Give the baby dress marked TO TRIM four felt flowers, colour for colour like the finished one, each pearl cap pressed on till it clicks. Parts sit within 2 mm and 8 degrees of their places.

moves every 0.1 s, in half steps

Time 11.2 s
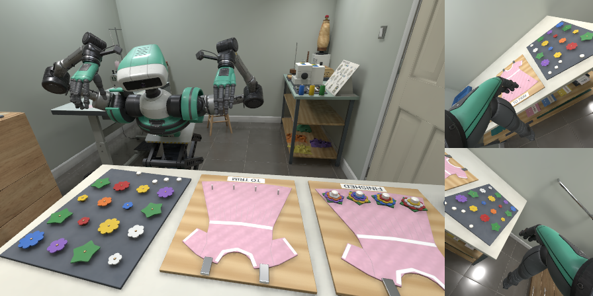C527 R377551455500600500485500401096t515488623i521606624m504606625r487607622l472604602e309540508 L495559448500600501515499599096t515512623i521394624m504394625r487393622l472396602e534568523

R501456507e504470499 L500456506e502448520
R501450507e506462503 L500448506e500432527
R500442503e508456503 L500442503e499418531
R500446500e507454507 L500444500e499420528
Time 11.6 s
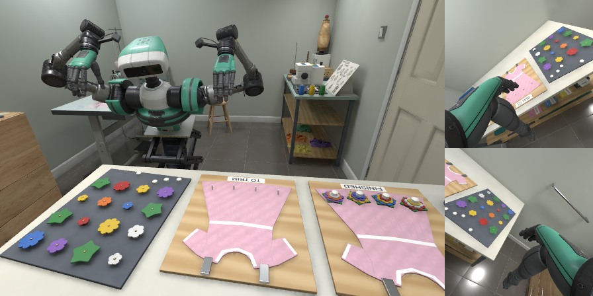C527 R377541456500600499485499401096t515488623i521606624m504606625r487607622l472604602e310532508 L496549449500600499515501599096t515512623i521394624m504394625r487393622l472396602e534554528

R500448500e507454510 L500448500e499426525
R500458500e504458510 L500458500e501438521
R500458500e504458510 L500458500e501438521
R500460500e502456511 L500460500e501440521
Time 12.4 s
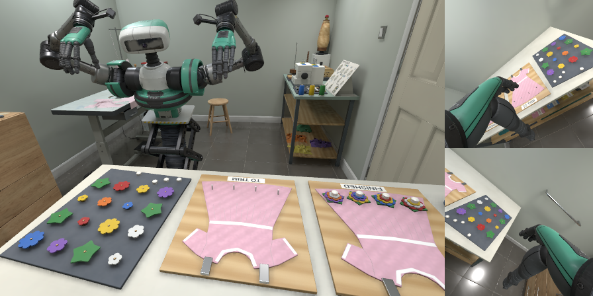C527 R377521456500600499485499401096t515488623i521606624m504606625r487607622l472604602e312514513 L496529449500600499515500599096t515512623i521394624m504394625r487393622l472396602e534526537

R499458499e504456510 L499458499e498436515
R500454497e505454512 L500454497e498432515
R500454497e505454512 L500454497e497432514
R500456497e505456509 L499456499e495436513
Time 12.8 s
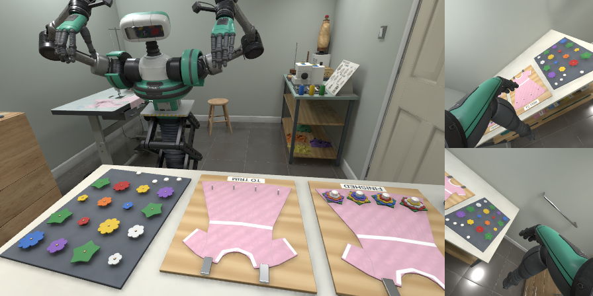C527 R377512456500600499485499401096t515488623i521606624m504606625r487607622l472604602e313505515 L496520449500600500515500599096t515512623i521394624m504394625r487393622l472396602e533512540

R499462499e504460507 L499460499e497442511
R500462497e504462507 L500460497500500500500e497442508
R500466497e504462507 L500464497e498446507
R500472497501500499500e503466506 L500474497e500454506
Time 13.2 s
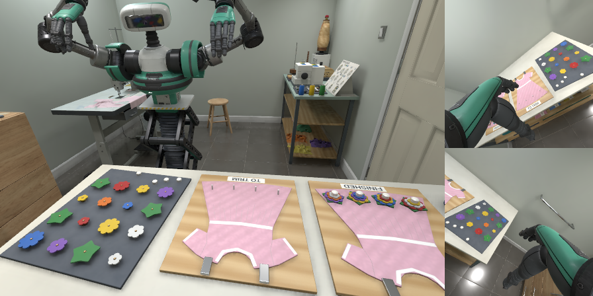C527 R377505455500600499485499401096t515488623i521606624m504606625r487607622l472604602e314497517 L495512448500600500515500599096t515512623i521394624m504394625r487393622l472396602e532500542

R499486499e501482501 L499486499e501472501
R499496499e500498497 L499496499501500501500
hold
L500500497500500500500
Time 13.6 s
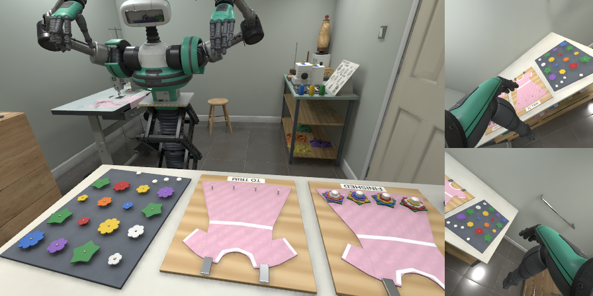C527 R377504455501600500485500401096t515488623i521606624m504606625r487607622l472604602e314495517 L495512448500600501515499599096t515512623i521394624m504394625r487393622l472396602e533496542

R500496500
hold
hold
B502503501
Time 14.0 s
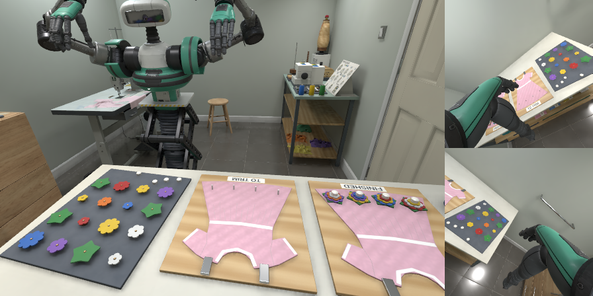C527 R377504455501600500485500401096t515488623i521606624m504606625r487607622l472604602e314495516 L495512448500600500515500599096t515512623i521394624m504394625r487393622l472396602e533496542

B506510505
B511520509
R509500495501500501500 B515529513
B520538516
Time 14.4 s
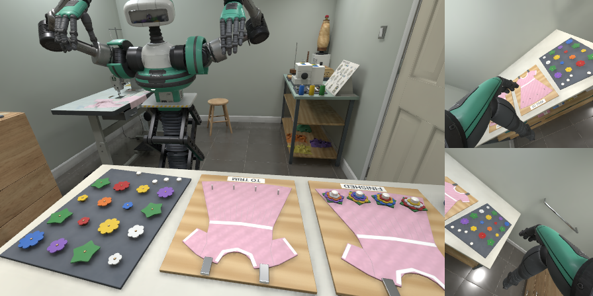C527 R388504448501600500488500401096t515488623i521606624m504606625r487607622l472604602e322495510 L506512445500600500512500599096t515512623i521394624m504394625r487393622l472396602e539496540

B524545519
B527552522
B529557525
B532561527
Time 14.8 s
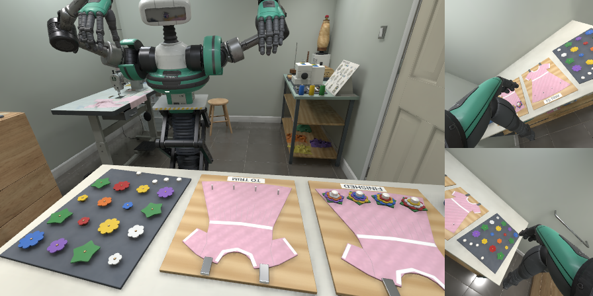C527 R412504435501600500494500400096t515488623i521606624m504606625r487607622l472604602e345495491 L530512438500600500507500600096t515512623i521394624m504394625r487393622l472396602e560496535

B533564528
B534565528
B534565528
B533564528
